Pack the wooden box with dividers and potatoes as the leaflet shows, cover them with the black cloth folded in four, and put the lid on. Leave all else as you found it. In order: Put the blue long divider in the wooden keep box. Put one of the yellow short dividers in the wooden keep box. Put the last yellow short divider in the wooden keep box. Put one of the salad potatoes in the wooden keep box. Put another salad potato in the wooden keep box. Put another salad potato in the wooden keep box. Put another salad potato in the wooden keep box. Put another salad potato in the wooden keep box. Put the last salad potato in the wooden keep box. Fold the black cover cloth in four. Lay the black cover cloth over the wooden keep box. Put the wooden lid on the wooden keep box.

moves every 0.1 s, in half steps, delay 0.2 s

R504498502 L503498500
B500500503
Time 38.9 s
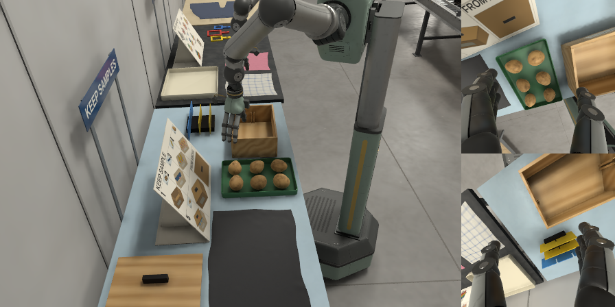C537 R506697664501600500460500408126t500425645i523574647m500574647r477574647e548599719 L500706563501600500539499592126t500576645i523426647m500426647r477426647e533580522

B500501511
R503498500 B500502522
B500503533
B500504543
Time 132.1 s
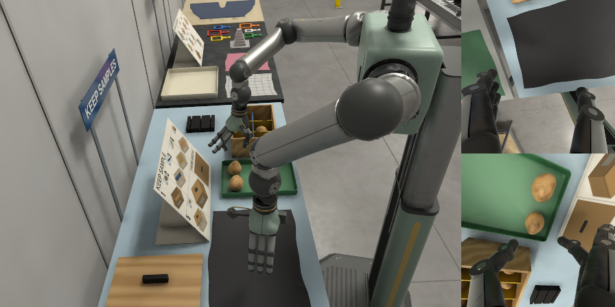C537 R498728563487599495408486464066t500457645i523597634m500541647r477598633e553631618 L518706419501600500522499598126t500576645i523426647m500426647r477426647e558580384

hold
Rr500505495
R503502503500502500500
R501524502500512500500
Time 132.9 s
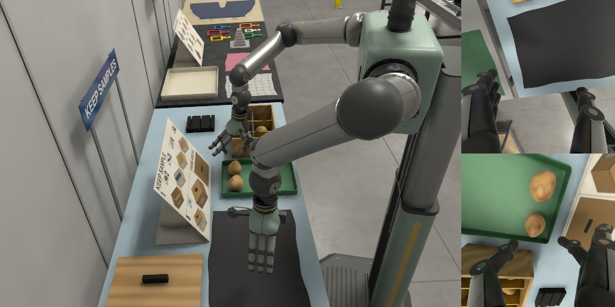C537 R497733563487599496405486471066t500457645i523595635m500541647r477598633e553635617 L518706419501600500522499598126t500576645i523426647m500426647r477426647e558580384

R503554500498504501500e500530484
R504550502e501528486
R503544500e500524484
R504526502
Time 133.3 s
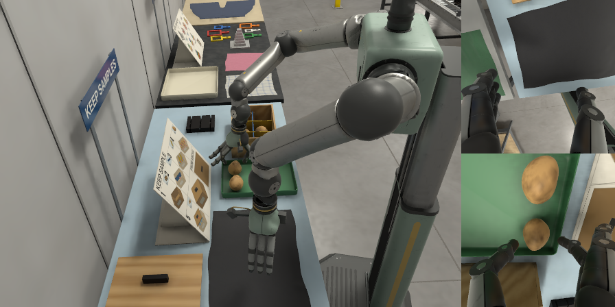C537 R497749562487599497403487482066t500457645i523595635m500541647r477598633e552643612 L518706419501600500522499598126t500576645i523426647m500426647r477426647e558580384

R501506502
R501498502
Rt500502500i500507494m500498500
Rt500505500m500495500
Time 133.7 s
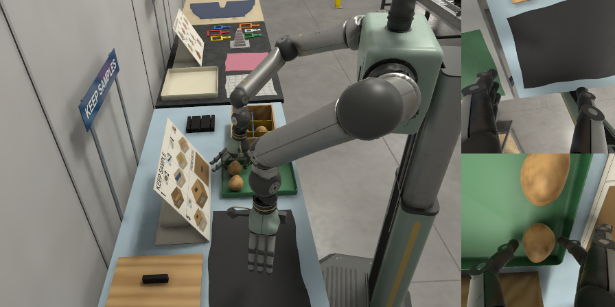C537 R497753562487599497403486482066t500457645i523595635m500541647r477598633e552645611 L518706419501600500522499598126t500576645i523426647m500426647r477426647e558580384

Rt500508500m500491500
Rt500511500m500489500
Rt500508500m500493500
Rt500507499i500501499m500488498r500504497
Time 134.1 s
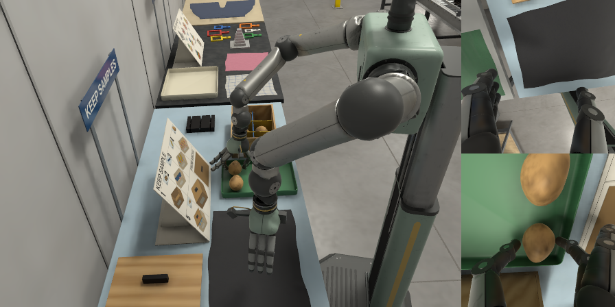C537 R497753562487599497403486482055t500462645i523600632m500535647r477598633e552645611 L518706419501600500522499598126t500576645i523426647m500426647r477426647e558580384

Rt500518495i500499501m500469490r500501499
Rt500529490i500495504m500454480r500497502
Rt500530489i500493505m500455479r500493505
Rt500533488i500493505m500452477r500494505
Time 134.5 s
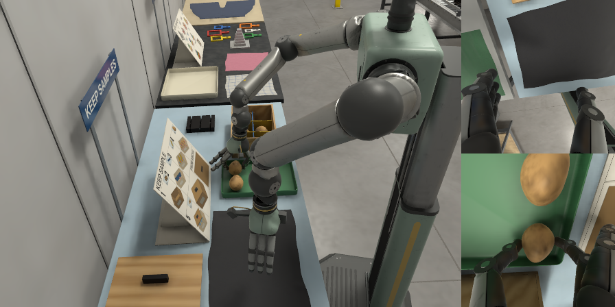C537 R497753562487599497403486482049t500466645i523599632m500533646r477599632e552645611 L518706419501600500522499598126t500576645i523426647m500426647r477426647e558580384

Ri500493505r500493505
Ri500493504r500493504
Ri500493504r500495503
R503494500i500494503r500494504
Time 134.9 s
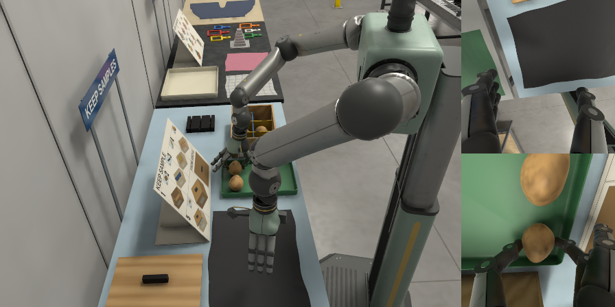C537 R497753562487599497403486482048t500467644i523591639m500532646r477591638e552645611 L518706419501600500522499598126t500576645i523426647m500426647r477426647e558580384

R503478500i500494503r500493504
R503458503i500494503r500495503
R503434503i500494503r500498501
R505418506r500499500
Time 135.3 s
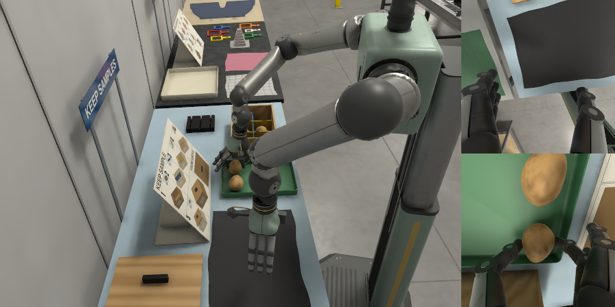C537 R497750562487599497403486482048t500467644i523583643m500532646r477583643e552644611 L518706419501600500522499598126t500576645i523426647m500426647r477426647e558580384

R512418526500496500500
R522428553502490499500e522454547
R530444575502486499500r500497501e533454556
R533460585502484499500
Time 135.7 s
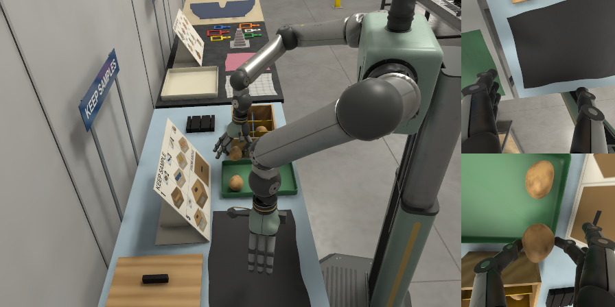C537 R498734566486599497403486480048t500467644i523578645m500532646r477581644e554637618 L518706419501600501522499598126t500576645i523426647m500426647r477426647e558580384

R536464591500484500500
R536466591500484500500
R536470588500484497500
R536470591502484499500
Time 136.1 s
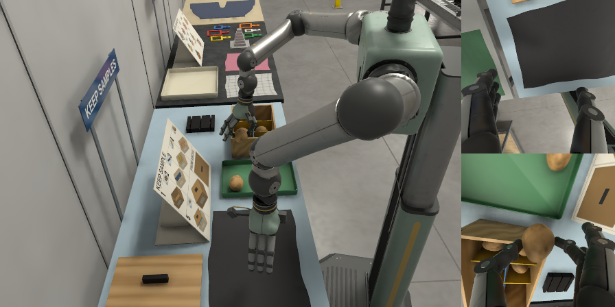C537 R505725585487599496406486468048t500467644i523578645m500532646r477579644e564628632 L518706419501600500522499598126t500576645i523426647m500426647r477426647e558580384

R536476591502484499500e558476540
R535484593502484499500e556480534
R534494595502484499500e554484530
R538502594502484499500
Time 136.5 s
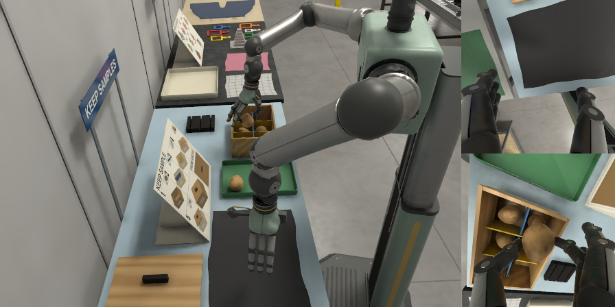C537 R512720605488599495411487457048t500467644i523578645m500532646r477579645e578623643 L518706419501600500522499598126t500576645i523426647m500426647r477426647e558580384

R537504595502484499500
R537508595502484499500
R537510592500484500500
R534508589500484500500
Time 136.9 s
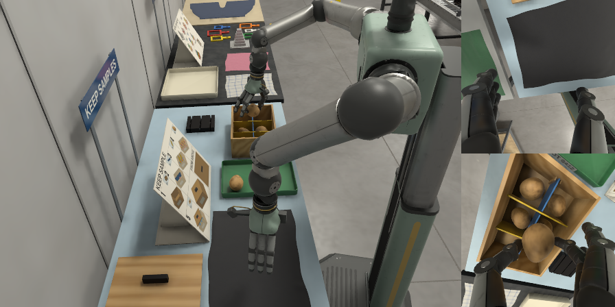C537 R519720626490599494417489446048t500467644i523578645m500532646r477579645e591621649 L518706419501600500522499598126t500576645i523426647m500426647r477426647e558580384

R531506579502486499500
R524504559503490500500
R513500531
hold
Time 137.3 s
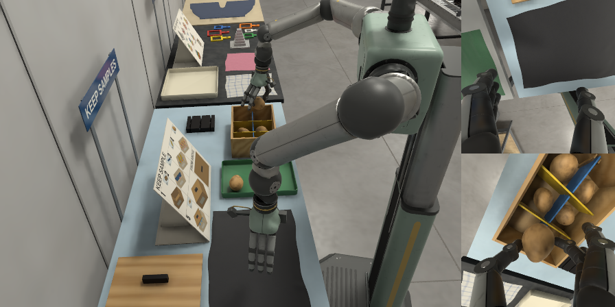C537 R527723645491599494424489436048t500467644i523578645m500532646r477579645e601621652 L518706420501600500522499598126t500576645i523426647m500426647r477426647e558580384

hold
hold
hold
hold
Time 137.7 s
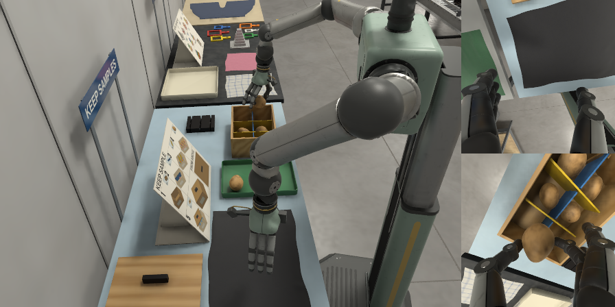C537 R527723646491599494424489436048t500467644i523578645m500532646r477579645e602621653 L518706419501600500522499598126t500576645i523426647m500426647r477426647e558580384

hold
hold
R503498497
R502498496
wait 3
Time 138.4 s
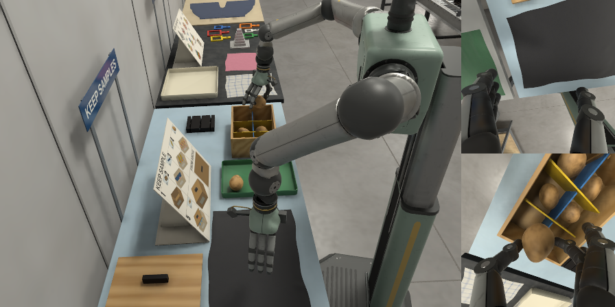C537 R527723646491599494424489436048t500467644i523578645m500532646r477579645e602621653 L518706419501600500522499598126t500576645i523426647m500426647r477426647e558580384

R500516500e489500496
R500538500e482508494
R499554498e478518493
R502562499
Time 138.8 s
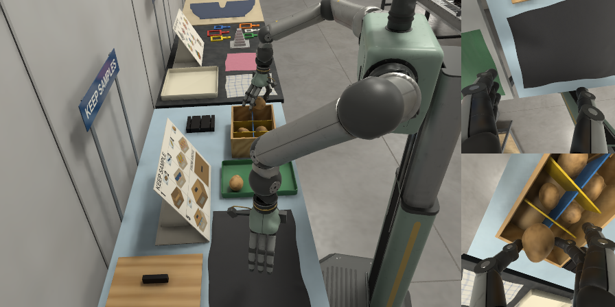C537 R527727646491599494424489436048t500467644i523578645m500532646r477579645e600622652 L518705419501600500522499598126t500576645i523426647m500426647r477426647e558580384

R502552499
R504542499
R502534499
R502530499
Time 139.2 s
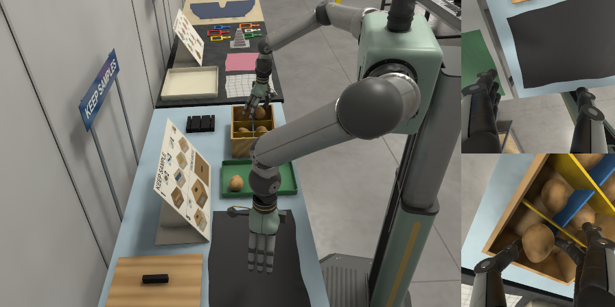C537 R526738646491599494424489436048t500467644i523578645m500532646r477579645e597626651 L518706419501600500522499598126t500576645i523426647m500426647r477426647e558580384

R502516499
R502504499t500524493m500462486
Rt500509498m500486497
Rt500499500m500500501
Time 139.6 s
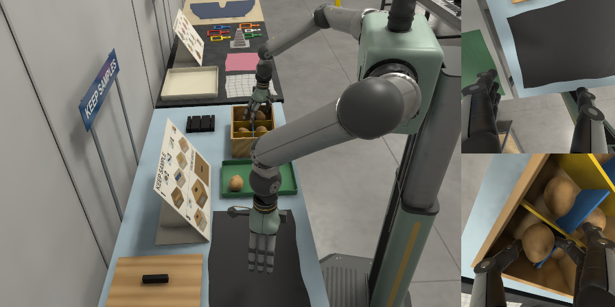C537 R527743646491599494424489436048t500467644i523578645m500532646r477579645e595629650 L519706419501600500522499598126t500576645i523426647m500426647r477426647e558580384

Rm500501500
hold
Rt500501500m500502500
Rm500503500
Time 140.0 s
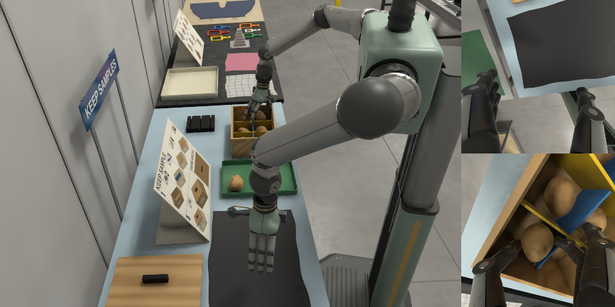C537 R527744646491599494424489436052t500463645i523578645m500533647r477579645e595629650 L519706419501600500522499598126t500576645i523426647m500426647r477426647e558580384

hold
Rm500505500
hold
Rm500506501
hold
Rm500507501
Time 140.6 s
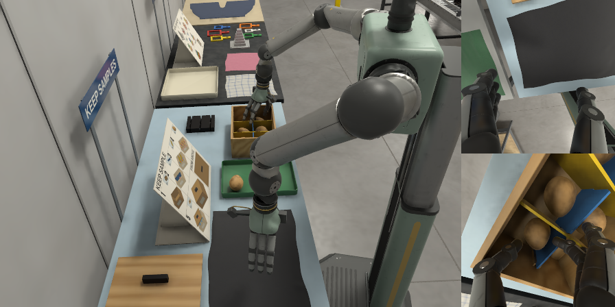C537 R527744646491599494424489436051t500464645i523578645m500533647r477579645e595629650 L518706419501600500522499598126t500576645i523426647m500426647r477426647e558580384

R500494500
R500472500m500507500
R499448498t500499500m500508500
R503428497t500498500i500506497m500503500r500506497
R503420495499498498500t500496500i500514492m500499500r500514492
R495430470499486498500i500516490m500499500r500517490
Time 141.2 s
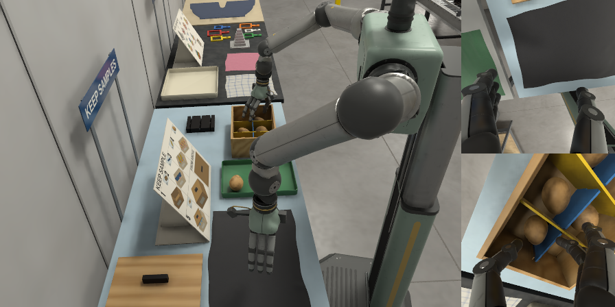C537 R526738646491599494424489436057t500464645i523578645m500539647r477579645e597627651 L518706419501600500522499598126t500576645i523426647m500426647r477426647e558580384

R486450438500472500500t500497500i500513491r500516489e483478496
R477474415500460500500i500511492e457488490
R473494402499454498500r500507495e445496482
R472504397499454498500i500505496r500504497e438500477
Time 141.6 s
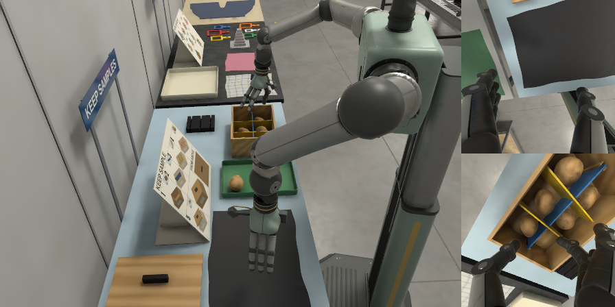C537 R524723637491599492434489425060t500461645i523594635m500539647r477597634e596621651 L519705419501600500522500598126t500576645i523426647m500426647r477426647e558580384

R472504397500454500500t500498500i500504497
R475504397500452500500r500501499
R474502396499452498500t500499500
R472504397499454498500
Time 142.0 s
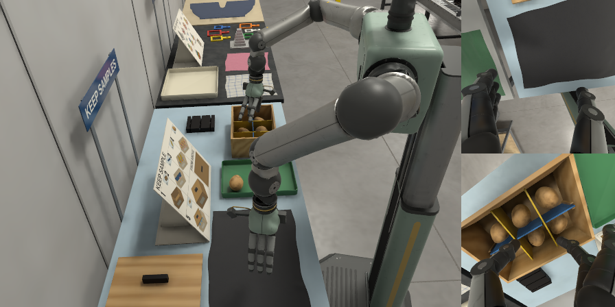C537 R519724617495599490460489409061t500460645i523601631m500539647r477602630e586621647 L518706419501600500522499598126t500576645i523426647m500426647r477426647e558580384

R472504397498454501500t500499500m500501500
R474504399498454501500e427500446
R474502399500454500500
R474502399500452500500
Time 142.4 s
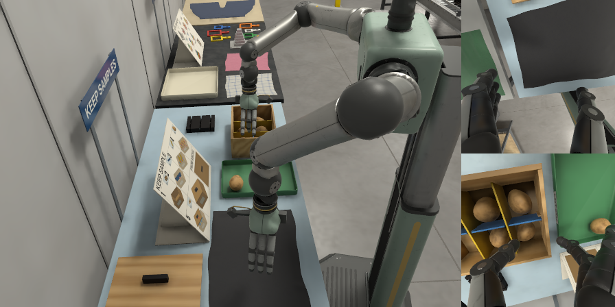C537 R513725594499599488495488401062t500459645i523602629m500539647r477603629e571622638 L518706419501600500522499598126t500576645i523426647m500426647r477426647e558580384

R475504400499454498500t500499500m500501500
R474504399497454500500
R474502396498452501500
R474502399500452500500e438498400
